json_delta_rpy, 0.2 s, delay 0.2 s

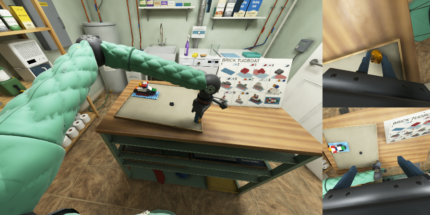R 788 -210 487, 0 0 -100, 0 -100 0, 110. L 568 -164 37, 0 0 -100, -76 65 0, 30. Camera 148 4 469, 75 6 -65, 8 -100 0

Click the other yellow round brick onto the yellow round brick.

{"right": {"position": {"x": -0.5, "y": 0.2, "z": 0.3}}, "left": {"position": {"x": 20.6, "y": 31.0, "z": 17.7}, "rotation": {"roll": 0.0, "pitch": -0.1, "yaw": 3.1}, "grip": 0.01}}
